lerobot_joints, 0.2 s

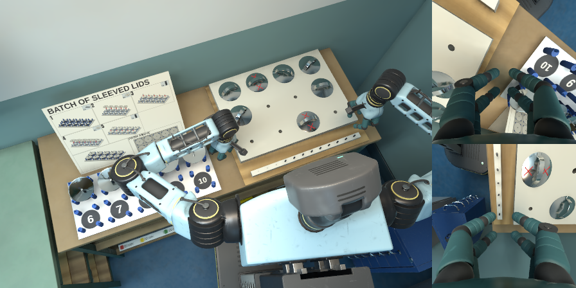R joints 60 74 -56 121 85 -98 30, 401 -302 1007, 0 0 -100, 97 26 0, 25, tips 19 -21 131, 19 21 131, -19 20 131, -19 -21 131. L joints 58 53 -73 126 69 -94 25, 364 161 918, 0 0 -100, -71 71 0, 14, tips 19 15 131, 19 -15 131, -19 -15 131, -19 14 131. Torso joints 733. Base. Camera -45 227 2057, 36 -3 -93, -10 -100 0
{"right_j1.pos": 60.1, "right_j2.pos": 73.8, "right_j3.pos": -56.0, "right_j4.pos": 121.3, "right_j5.pos": 85.4, "right_j6.pos": -98.4, "right_j7.pos": 29.9, "right_grip.pos": 22, "right_thumb_x.pos": 18.8, "right_thumb_y.pos": -20.5, "right_thumb_z.pos": 131.4, "right_index_x.pos": 18.6, "right_index_y.pos": 20.8, "right_index_z.pos": 131.2, "right_middle_x.pos": -18.6, "right_middle_y.pos": 19.9, "right_middle_z.pos": 130.6, "right_ring_x.pos": -18.6, "right_ring_y.pos": -20.6, "right_ring_z.pos": 130.9, "left_j1.pos": 57.8, "left_j2.pos": 52.6, "left_j3.pos": -72.6, "left_j4.pos": 126.4, "left_j5.pos": 69.4, "left_j6.pos": -94.2, "left_j7.pos": 25.1, "left_grip.pos": 13, "left_thumb_x.pos": 18.8, "left_thumb_y.pos": 15.3, "left_thumb_z.pos": 130.8, "left_index_x.pos": 18.6, "left_index_y.pos": -15.0, "left_index_z.pos": 131.0, "left_middle_x.pos": -18.6, "left_middle_y.pos": -14.7, "left_middle_z.pos": 130.9, "left_ring_x.pos": -18.6, "left_ring_y.pos": 14.4, "left_ring_z.pos": 130.9, "t1.pos": 732.7, "forward.pos": 0.0, "left.pos": 0.0, "turn_left.pos": 0.0}

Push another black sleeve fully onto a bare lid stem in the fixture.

{"right_j1.pos": 60.1, "right_j2.pos": 74.0, "right_j3.pos": -56.0, "right_j4.pos": 121.4, "right_j5.pos": 85.5, "right_j6.pos": -98.3, "right_j7.pos": 29.8, "right_grip.pos": 23, "right_thumb_x.pos": 18.8, "right_thumb_y.pos": -20.5, "right_thumb_z.pos": 131.4, "right_index_x.pos": 18.6, "right_index_y.pos": 21.1, "right_index_z.pos": 131.2, "right_middle_x.pos": -18.6, "right_middle_y.pos": 20.0, "right_middle_z.pos": 130.7, "right_ring_x.pos": -18.6, "right_ring_y.pos": -20.7, "right_ring_z.pos": 131.7, "left_j1.pos": 58.7, "left_j2.pos": 35.0, "left_j3.pos": -75.9, "left_j4.pos": 121.4, "left_j5.pos": 65.6, "left_j6.pos": -98.5, "left_j7.pos": 36.2, "left_grip.pos": 12, "left_thumb_x.pos": 18.8, "left_thumb_y.pos": 15.3, "left_thumb_z.pos": 130.8, "left_index_x.pos": 18.6, "left_index_y.pos": -14.7, "left_index_z.pos": 130.9, "left_middle_x.pos": -18.6, "left_middle_y.pos": -13.9, "left_middle_z.pos": 130.6, "left_ring_x.pos": -18.6, "left_ring_y.pos": 14.3, "left_ring_z.pos": 131.0, "t1.pos": 732.8, "forward.pos": 0.1, "left.pos": -0.1, "turn_left.pos": 0.0}
